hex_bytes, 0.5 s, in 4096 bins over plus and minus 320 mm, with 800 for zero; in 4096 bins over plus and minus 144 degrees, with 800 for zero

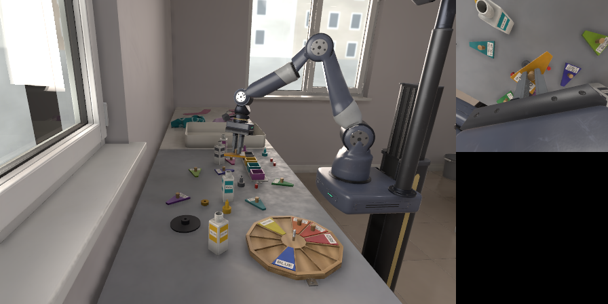R 49 377 1143, -10 98 -16, -84 1 55, 14. Base. Camera 531, 1 32 95, 100 -3 0

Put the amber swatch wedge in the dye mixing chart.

9844E88588697EF607FF2800800800
